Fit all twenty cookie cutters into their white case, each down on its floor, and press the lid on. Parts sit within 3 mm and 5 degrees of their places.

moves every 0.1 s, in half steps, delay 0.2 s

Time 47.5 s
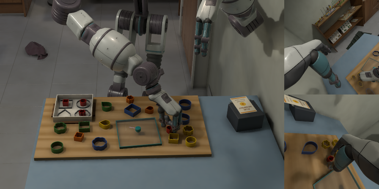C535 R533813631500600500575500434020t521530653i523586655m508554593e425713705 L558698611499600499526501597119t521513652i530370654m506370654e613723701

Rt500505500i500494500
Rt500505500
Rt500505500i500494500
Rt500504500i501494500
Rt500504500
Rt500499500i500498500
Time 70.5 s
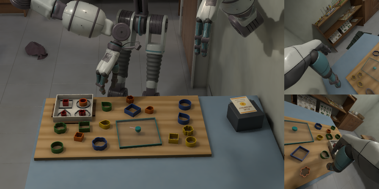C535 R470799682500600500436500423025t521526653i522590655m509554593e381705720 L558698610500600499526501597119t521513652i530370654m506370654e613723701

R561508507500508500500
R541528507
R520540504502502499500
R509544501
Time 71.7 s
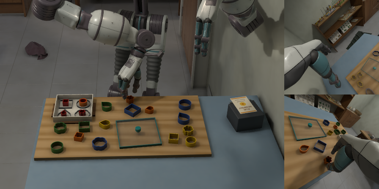C535 R491808685500600501430501429026t521526653i522590655m509554593e404711710 L558698611499600499526501597119t521513652i530370654m506370654e613723701

R502522499
R499512498
hold
hold
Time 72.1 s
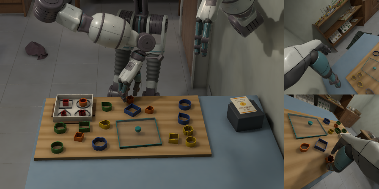C535 R491813685500600500429500429026t521526653i522590655m509554593e406714711 L558698610499600499526501597119t521513652i530370654m506370654e613723701

hold
Rt500503500i500498500
Rt501506500i501494500
hold
Rt500505500i501494500
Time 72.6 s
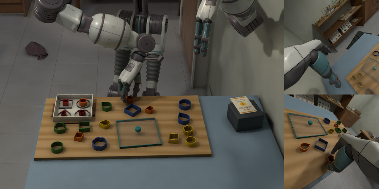C535 R491813684500600500429500429025t521527653i522590655m509554593e406714711 L558698611499600499526501597119t521513652i530370654m506370654e613723701

Rt500504500i501495500
Rt499504500i500496500
Rt500502499i500497499m500500499
Rt500505498i500495498m500500496
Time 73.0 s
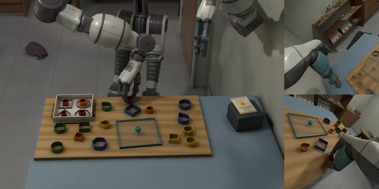C535 R491813684500600500429500429015t522533653i523583655m509554593e406714711 L558698611499600499526501597119t521513652i530370654m506370654e613723701

Rt501505499
Rt501507499i501494499m500500496
Rm500500496
Rm500500496
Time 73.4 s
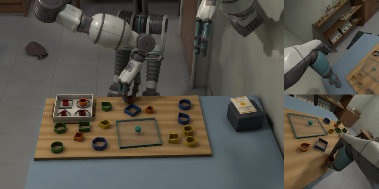C535 R491813684500600500429500429014t521533653i523582654m509554590e406714711 L558698610499600499526501597119t521513652i530370654m506370654e613723701

Rm500500496
R500498500
R500482500m500500497
R498462501
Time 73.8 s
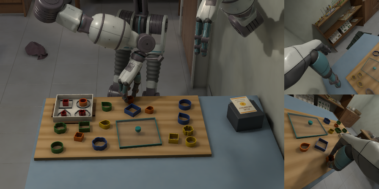C535 R491813684500600500429500429014t521534653i523582655m509554585e406714711 L558698611499600499526501597119t521513652i530370654m506370654e613723701

R495452497m500501498
R487454494501502502500
R472456486501504502500
R454458475500506500500
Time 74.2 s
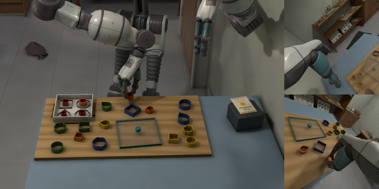C535 R490807684500600499429500429014t521534653i523582655m509555582e404710710 L558698610499600499526501597119t521513652i530370654m506370654e613723701

R431476464502510499500
R418492456502512499500
R413500453500514500500
R413500453500512500500
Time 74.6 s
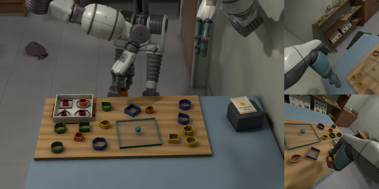C535 R481799680499600500426500432014t521534653i523582655m509555581e396704712 L558698611499600499526501597119t521513652i530370654m506370654e613723701

R413500453500512500500
R412498452498514501500
R413500453498514501500
R413500455501512502500
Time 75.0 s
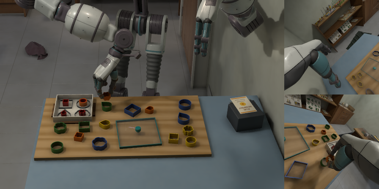C535 R463799670500600501420500439014t521534653i523582655m509555581e384700717 L558698610499600499526501597119t521513652i530370654m506370654e613723701

R426500462501510502500
R440500467498508501500
R463512479498506501500
R477522487
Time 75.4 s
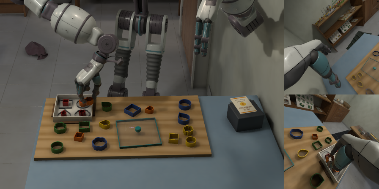C535 R446799661499600501415500447014t521534653i523582655m509555581e376698722 L558698611499600499526501597119t521513652i530370654m506370654e613723701

R490530495500502500500
R497528497
R500520500
hold
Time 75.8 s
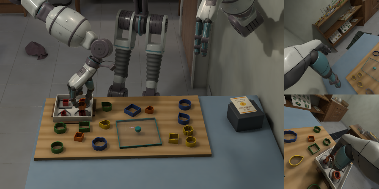C535 R440803658499600500414499449014t521534653i523582655m509555581e374699724 L558698611499600499526501597119t521513652i530370654m506370654e613723701

hold
hold
hold
R500502500500498500500
R499502498500496500500
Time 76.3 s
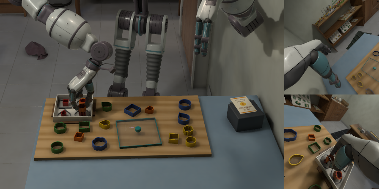C535 R440805658499600500414499450014t521534653i523582655m509555581e375701724 L558698611499600499526501597119t521513652i530370654m506370654e613723701

R499504498
R500504500
R500506500
R500504500
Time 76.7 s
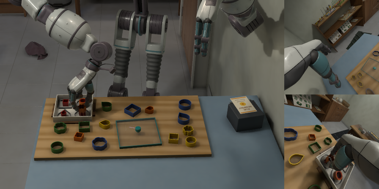C535 R439806658499600500415499448014t521534653i523582655m509555581e375701724 L558698610499600499526501597119t521513652i530370654m506370654e613723701

R502504499
R502506499
R500508500
R498510501
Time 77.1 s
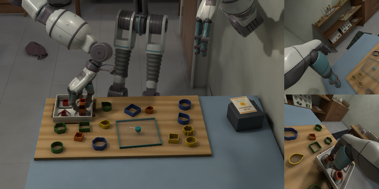C535 R440807658499600500415499448014t521534653i523582655m509555581e375701724 L558698611499600499526501597119t521513652i530370654m506370654e613723701

R498510501
R500512500
R501512502
R501512502
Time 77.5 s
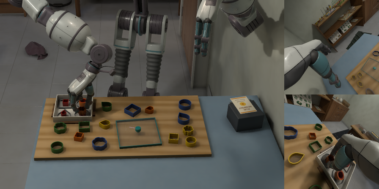C535 R439809658499600500415499448014t521534653i523582655m509555581e375702724 L558698611499600499526501597119t521513652i530370654m506370654e613723701

R500510500
R499510498
hold
R500502500t502506499
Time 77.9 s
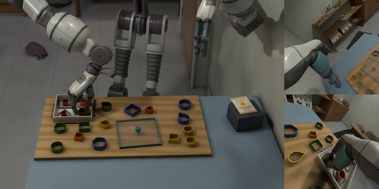C535 R440811658499600500415500448014t521534653i523582655m509555581e376704724 L558698611499600499526501597119t521513652i530370654m506370654e613723701

hold
hold
Rt500504499i500495499
Rt500501500i500498500
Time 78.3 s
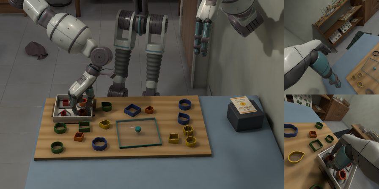C535 R440812658499600500415500448014t522534653i523582655m509555581e376704724 L558698610499600499526501597119t521513652i530370654m506370654e613723701

Rt499500500i500501500
Rt500499500
Ri500501500
Rt500499500i500501500
Rt500497500i500503500
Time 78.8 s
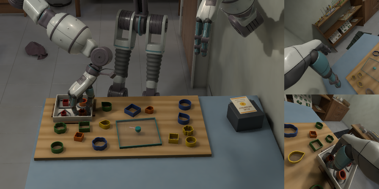C535 R440812658499600500415499448016t522533653i523584655m509555581e376704724 L558698610499600499526501597119t521513652i530370654m506370654e613723701

hold
Rm500499504
Rm500500507
Rt500499500m500500508
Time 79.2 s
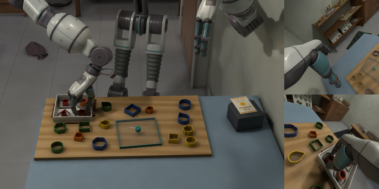C535 R440812658499600500415499448020t522530653i523586655m509555581e376704724 L558698611499600499526501597119t521513652i530370654m506370654e613723701

Rm500500507
Rm500500503
Rm499500502
Rm499500502
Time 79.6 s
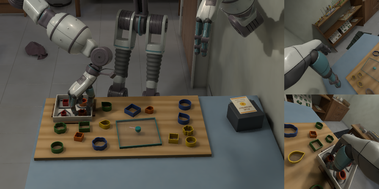C535 R440812658499600500415499448021t522529653i523587655m509555590e376704724 L558698611499600499526501597119t521513652i530370654m506370654e613723701

R500496500t500499500i500501500
R500480500t500497500i499503500m500500501
R500462500
R504454501500496500500
R512456504502492499500
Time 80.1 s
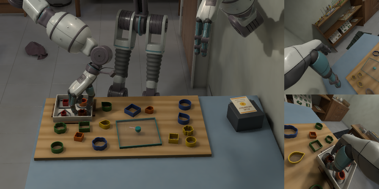C535 R439809657499600500415499448024t521527653i522589655m508555593e376704724 L558698610499600499526501597119t521513652i530370654m506370654e613723701

R528462503502482499500
R546468504500470500500
R563484506501456502500
R575494509501448502500
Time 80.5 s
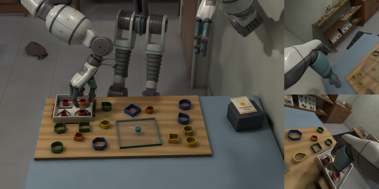C535 R443800658500600501420500441025t521526653i522589655m508555593e374698724 L558698611499600499526501597119t521513652i530370654m506370654e613723701

R584500510500444500500
R583500508499444498500
R583498508499442498500
R583500508501442497500
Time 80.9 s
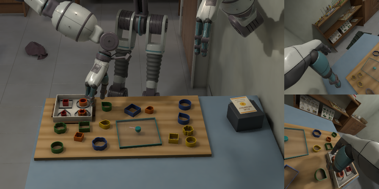C535 R459799660498600500447499415025t521526653i522589655m508555593e377694721 L558698610499600499526501597119t521513652i530370654m506370654e613723701

R584500510501442497500
R584500510499444498500
R583498508499444498500
R583500508501442497500
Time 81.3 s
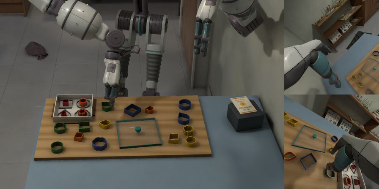C535 R476799661498600500485500401025t521526653i522590655m508555593e382691718 L558698611500600499526501597119t521513652i530370654m506370654e613723701

R583500508501442497500
R584500510501442497500e539476478
R583500508501444497500e545470476
R580498507501444497500e540486480
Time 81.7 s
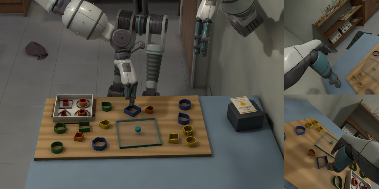C535 R493799663498600500526501403025t521526653i522590655m508555593e388688714 L558698611500600499526501597119t521513652i530370654m506370654e613723701

R571500505501452497500e527508487
R554504505501462497500e516524492
R539516502499474498500e508540499
R523532501499484498500e500560506
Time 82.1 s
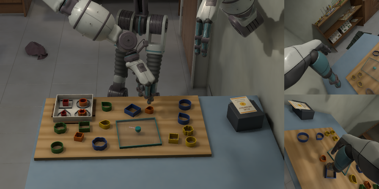C535 R509799665498600500559501419025t521526653i522590655m508555593e396685709 L558698611499600499526501597119t521513652i530370654m506370654e613723701

R511544502501492497500e493572511
R504542501e493558511
R499528498
hold
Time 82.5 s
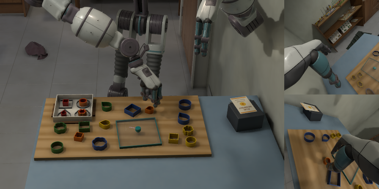C535 R513806665499600501567501426025t521526653i522590655m508555593e397695710 L558698611499600499526501597119t521513652i530370654m506370654e613723701

hold
R501500502
R501502502
R500512500
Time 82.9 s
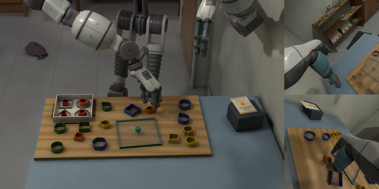C535 R513808665500600501567501426025t521526653i522590655m508555593e397699711 L558698611499600499526501597119t521513652i530370654m506370654e613723701

R499522498
R500526500
R500522500497498499500
R500514500
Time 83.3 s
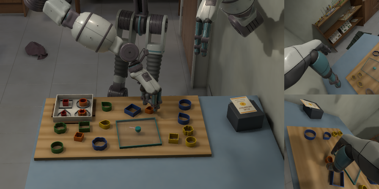C535 R513811665500600501567501426025t521526653i522590655m508555593e398701711 L558698610499600499526501597119t521513652i530370654m506370654e613723701

R500504500500500500500
R500500500
hold
hold
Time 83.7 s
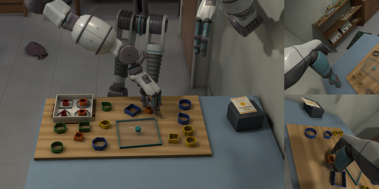C535 R513813665500600500567500426025t521526653i522590655m508555593e398704711 L558698611499600499526501597119t521513652i530370654m506370654e613723701

hold
Rt500505500i500496500
Rt500506500i501494500
Rt500506500i501494500
Rt500505500i501494500
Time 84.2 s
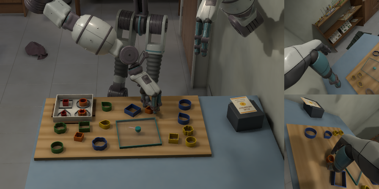C535 R513813665500600500567500426024t522527653i522589655m508555593e398704711 L558698610499600499526501597119t521513652i530370654m506370654e613723701

Rt500504500i500495500
Rt500501500i500499500
Rt500503499i500496499m500500499
Rt500505498i501494498m500499496
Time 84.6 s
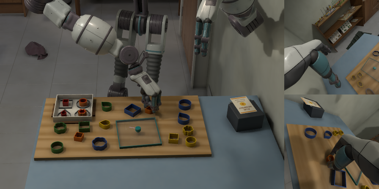C535 R513813665500600500567500426014t522534654i523582655m508555593e398704711 L558698611499600499526501597119t521513652i530370654m506370654e613723701

hold
Rt500506499i501494499m500500496
Rm500500496
Rm500500496
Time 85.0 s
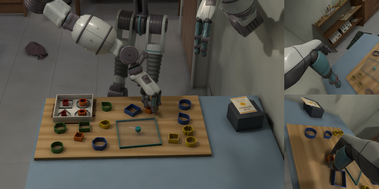C535 R513813665500600500567500426013t521534653i523581654m508554589e398704711 L558698610499600499526501597119t521513652i530370654m506370654e613723701

Rm500500496
R500490500
R500472500t501506499m500500497
R497456499500502500500
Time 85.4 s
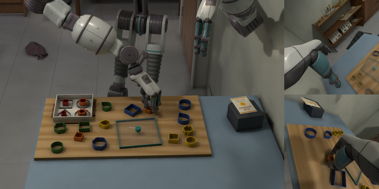C535 R513813665500600500567500426013t521534653i523581655m508554584e398704711 L558698611499600499526501597119t521513652i530370654m506370654e613723701

R491452499500506500500m500501498
R475454500500514500500
R454454496500524500500
R430464492500538500500
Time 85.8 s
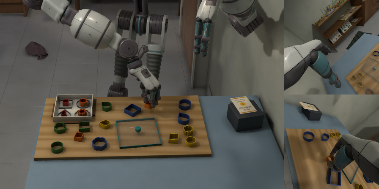C535 R512805665500600500565500424013t521534653i523581655m509555581e396699711 L558698611499600499526501597119t521513652i530370654m506370654e613723701

R410482490500550500500
R399498490500558500500e441522539
R394502487501560502500
R394500487501560502500
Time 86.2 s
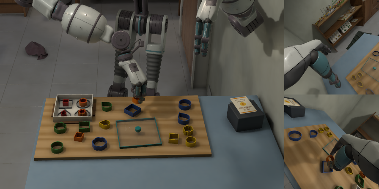C535 R497799663500600500540500409013t521534653i523581655m509555581e385699717 L558698611499600499526501597119t521513652i530370654m506370654e613723701

R394502487501560502500
R395502489501560502500
R395502489501560502500
R392504488501560502500
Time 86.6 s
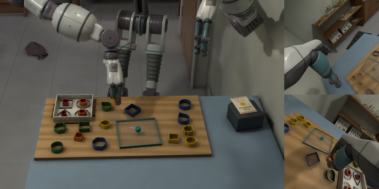C535 R475799661500600500499500400013t521534653i523581655m509555581e374703725 L558698611499600499526501597119t521513652i530370654m506370654e613723701

R394504487501560502500
R395504489501560502500
R394500487499560503500
R392502488501560504500
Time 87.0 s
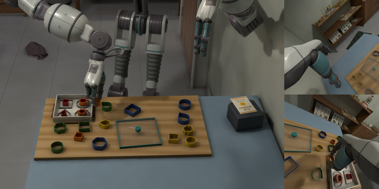C535 R453799659501600501457501409013t521534653i523581655m509555581e367706731 L558698611499600499526501597119t521513652i530370654m506370654e613723701

R392504488501560504500
R404502490501556502500
R421502491501546502500
R441508493501534502500
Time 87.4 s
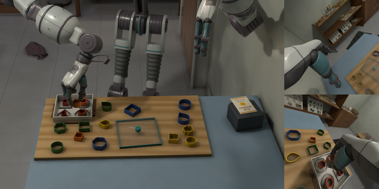C535 R431799656500600500424500435013t521534653i523581655m509555581e363708736 L558698611499600499526501597119t521513652i530370654m506370654e613723701

R463522496501522502500
R480530498501512502500
R493532498
R499524498
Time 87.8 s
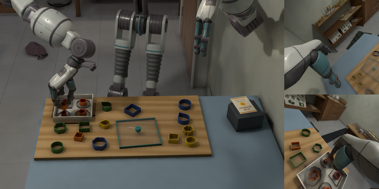C535 R420802655500600501411500453013t521534653i523581655m509555581e361710738 L558698611499600499526501597119t521513652i530370654m506370654e613723701

R499514498
hold
R500500500500502500500
R501500502
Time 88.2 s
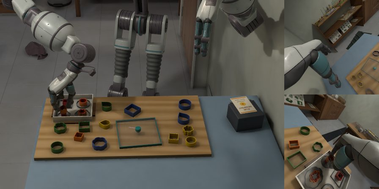C535 R420806655499600501411500454013t521534653i523581655m509555581e363712738 L558698610499600499526501597119t521513652i530370654m506370654e613723701

hold
hold
R500502500
R501504502
R501504502
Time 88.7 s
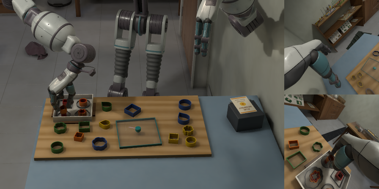C535 R420806655499600501411500455013t521534653i523581655m509555581e363712738 L558698610499600499526501597119t521513652i530370654m506370654e613723701

R500506500
R500508500
R500510500
R500510500500496500500
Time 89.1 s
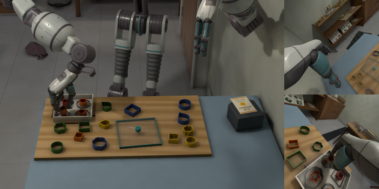C535 R420807655499600501411500455013t521534653i523581655m509555581e363713738 L558698611499600499526501597119t521513652i530370654m506370654e613723701

R501510502500492500500
R499510503500490500500
R499510503
R498510501
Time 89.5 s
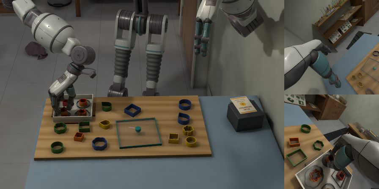C535 R420809655499600501412500452013t521534653i523581655m509555581e363714738 L558698610499600499526501597119t521513652i530370654m506370654e613723701

R500512500
R502512499
R502508499t502506499
hold
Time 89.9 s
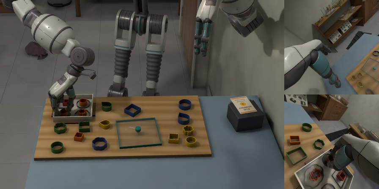C535 R420811656499600501413500450013t521534653i523581655m509555581e363714739 L558698611499600499526501597119t521513652i530370654m506370654e613723701

hold
hold
hold
Rt500503499i500497499
Rt499500500i500499500
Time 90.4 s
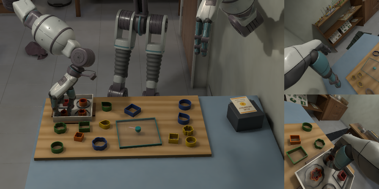C535 R420812656499600501413500450013t523534653i523581655m509555581e363715739 L558698611499600499526501597119t521513652i530370654m506370654e613723701

Rt500499500i500501500
hold
Rt500499500i500501500
Rt500499500i500501500
Rt500496500i499504500
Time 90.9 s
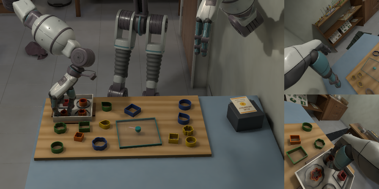C535 R420812656499600501413500450016t522533653i523582655m509555581e363715739 L558698611499600499526501597119t521513652i530370654m506370654e613723701

Ri500503500
Rt500498500i500503500m500499505
Ri500501500m500500507
Rm500499508
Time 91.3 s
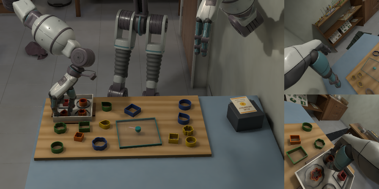C535 R420812656499600501413500450021t522529653i523586655m509555581e363715739 L558698610499600499526501597119t521513652i530370654m506370654e613723701

Rt499500500m500500503
Rm500500503
Rm500500503
hold
R500490500t500498500i499503500m500500502
